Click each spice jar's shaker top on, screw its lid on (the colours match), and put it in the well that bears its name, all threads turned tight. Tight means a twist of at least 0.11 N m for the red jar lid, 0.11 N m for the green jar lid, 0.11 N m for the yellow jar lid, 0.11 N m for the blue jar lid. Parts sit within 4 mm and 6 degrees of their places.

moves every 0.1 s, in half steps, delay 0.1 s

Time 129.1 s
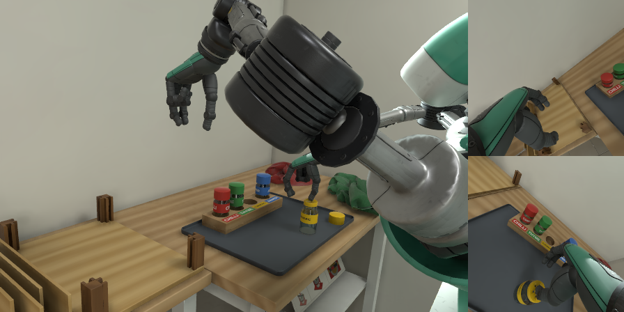C514 R550585495501600499421501561045t514517624i524577625m507577625r490540566l479539560e647525516 L479528431500600500578500438052t515487625i524420625m506420625r490459566l479461559e511505336

R503476503 L539524535500512500500
R497430510 L564540551498520499500e496494520
R493392512t500501500 L584550562500526500500e496490530
R490380512t499501499 L593556566500528500500e494490539
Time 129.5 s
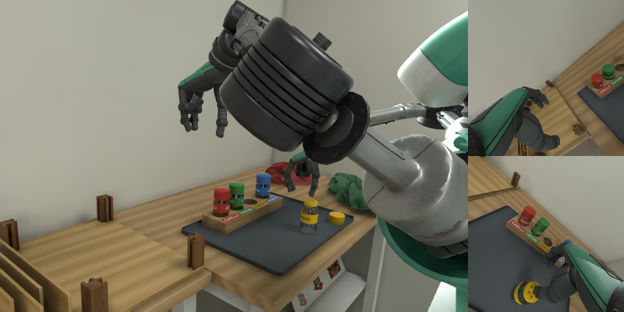C514 R549575497500600500421501561046t516516625i524577625m507577625r490540566l479539560e648521515 L489534440500600499571499430067t515494625i524412625m506412625r490459566l479461559e510504340

R489380514 L593558566501528498500e493492546
R486380517 L592560568501528498500e494492555
R486382517 L590560570501528498500e496492564
R486382517500502500500 L590560570501528498500e497494570
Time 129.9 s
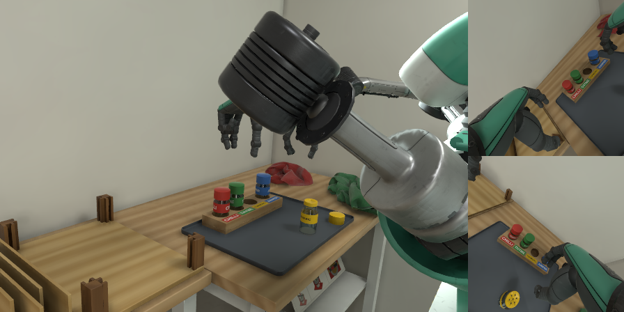C514 R546549500500600500421500561045t516517624i524577625m507577625r490540566l479539560e646513512 L509547455500600499555500416068t515495625i524412625m506411625r490459566l479461559e509502352

R487382515 L592560568501528498500e499498574
R486380514 L592560568501528498500e503500581
R486382514 L592560568501528498500e507506586
R486382517 L590560570501528498500e510510589
